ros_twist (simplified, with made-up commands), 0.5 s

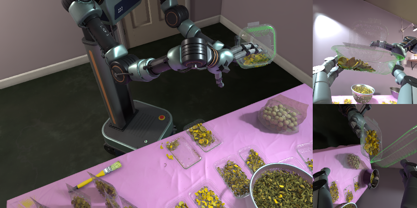R 683 -180 1072, 44 68 -59, 51 35 79, 126, tips 0 -88 138, 12 86 139, -12 87 139. L 691 -58 1042, 52 -67 53, -82 -57 8, 105, tips 0 64 145, 12 -60 147, -12 -55 147. Camera 805 -894 1613, -40 58 -71, 87 47 -10

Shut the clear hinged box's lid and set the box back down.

right_twist: {linear: {x: -0.070, y: 0.139, z: -0.023}, angular: {x: 0.00, y: 0.00, z: 0.00}}
right_gripper: {position: 0.126}
right_thumb: {thumb_x: 0.000, thumb_y: 0.000, thumb_z: 0.000}
right_index: {index_x: 0.000, index_y: 0.000, index_z: 0.000}
right_middle: {middle_x: 0.000, middle_y: 0.000, middle_z: 0.000}
left_twist: {linear: {x: 0.000, y: 0.001, z: 0.000}, angular: {x: 0.00, y: 0.00, z: 0.00}}
left_gripper: {position: 0.090}
left_thumb: {thumb_x: 0.000, thumb_y: 0.000, thumb_z: 0.000}
left_index: {index_x: 0.000, index_y: 0.000, index_z: 0.000}
left_middle: {middle_x: 0.000, middle_y: 0.000, middle_z: 0.000}
